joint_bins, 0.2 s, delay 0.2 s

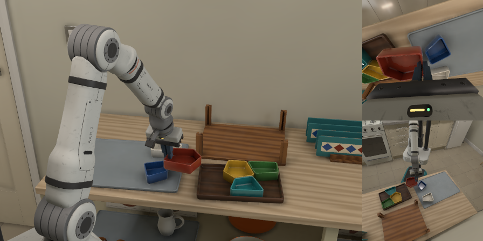R joints -19 19 121 8 23 -15, 532 175 118, 27 15 -95, -46 89 1, 4. Torso joints 435. Camera -283 -778 888, 60 66 -46, 73 -68 -1

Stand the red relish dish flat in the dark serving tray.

146 137 120 145 135 79 0 128
